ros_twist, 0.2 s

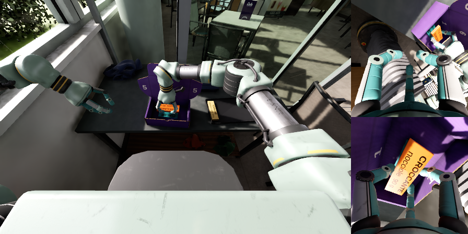R 527 47 876, -1 0 -100, -100 9 1, 53, tips 0 -42 146, 25 18 145, -25 18 145. L 432 303 999, 4 -57 -82, 93 -27 24, 35, tips 0 25 147, 22 -13 146, -22 -13 147. Base. Camera 99 5 1401, 58 0 -82, 0 -100 0

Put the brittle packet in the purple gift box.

right_twist: {linear: {x: -0.009, y: 0.002, z: -0.112}, angular: {x: -0.02, y: -0.01, z: 0.01}}
right_gripper: {position: 0.039}
right_thumb: {thumb_x: 0.000, thumb_y: -0.005, thumb_z: -0.002}
right_index: {index_x: 0.000, index_y: 0.000, index_z: 0.000}
right_middle: {middle_x: -0.003, middle_y: 0.005, middle_z: 0.000}
left_twist: {linear: {x: 0.000, y: -0.004, z: 0.001}, angular: {x: 0.00, y: 0.00, z: 0.00}}
left_gripper: {position: 0.035}
left_thumb: {thumb_x: 0.000, thumb_y: 0.000, thumb_z: 0.000}
left_index: {index_x: 0.000, index_y: 0.000, index_z: 0.000}
left_middle: {middle_x: 0.000, middle_y: 0.000, middle_z: 0.000}
cmd_vel: {linear: {x: 0.000, y: 0.000}, angular: {z: 0.00}}
